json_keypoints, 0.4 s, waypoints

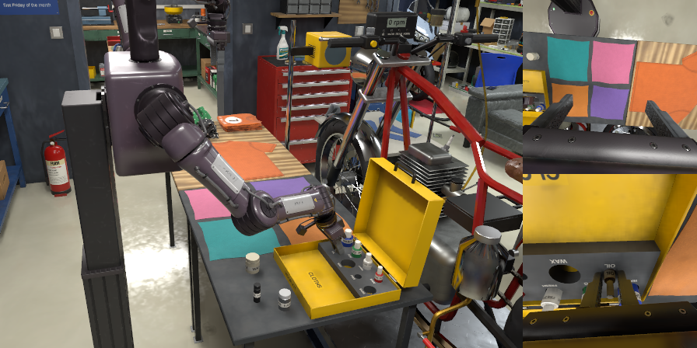R 616 -76 45, 42 4 -91, -9 100 0, 23. L 328 408 555, 0 0 -100, 0 100 0, 110. Base. Camera -23 -1205 897, 28 86 -42, 95 -30 2
{"right": {"points": [565.8, -80.6, 154.2, 618.4, -97.2, 45.5, 614.5, -54.6, 45.5]}, "left": {"points": [328.2, 408.2, 675.3, 327.9, 472.9, 555.2, 327.9, 342.9, 555.5]}, "base": [0.0, 0.0, 0.000]}

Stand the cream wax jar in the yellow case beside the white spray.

{"right": {"points": [565.3, -81.2, 160.0, 617.9, -97.6, 51.2, 614.1, -54.9, 51.4]}, "left": {"points": [327.7, 407.7, 675.6, 327.6, 472.6, 555.5, 327.6, 342.6, 555.6]}, "base": [-0.5, -0.6, 0.000]}
